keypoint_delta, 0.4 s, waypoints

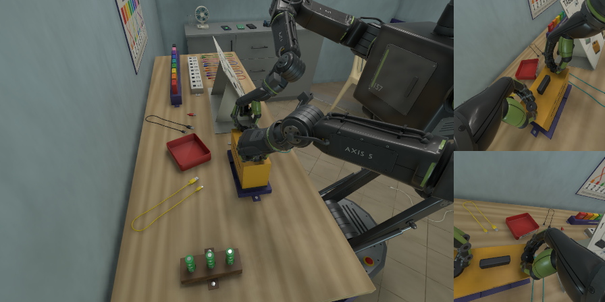R 57 428 593, -9 95 -28, -92 3 38, 21, tips 18 29 124, 24 64 124, 6 65 123, -10 40 64, -22 39 58. L 81 426 457, 13 95 27, 89 1 -45, 17, tips 15 -30 124, 24 -62 125, 6 -63 125, -10 -40 63, -21 -40 57. Base. Camera 566, 0 67 74, 100 0 0

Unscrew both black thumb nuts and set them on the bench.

R499500502487501507517499493t499513497i499494499m500497500r500501499l500501499 L500500500487500507513500493t502485495i498508497m500509497r500500496l500499497 B500500500
